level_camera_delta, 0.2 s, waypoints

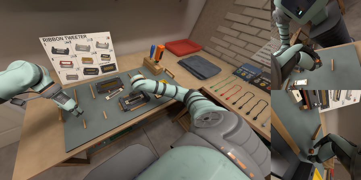R 72 483 451, 47 85 25, -42 -4 91, 18, tips 13 16 105, 13 58 105, 6 36 61. L -236 390 175, 0 100 0, -93 0 36, 8, tips 13 -29 104, 18 -50 105, 4 -49 105. Base. Camera 516, 5 77 64, 100 -7 0

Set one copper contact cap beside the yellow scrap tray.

R501488498494498511512t499491500i499511500m500500500 L500499500500500500492t499493498i500503500m500505498 B500500500
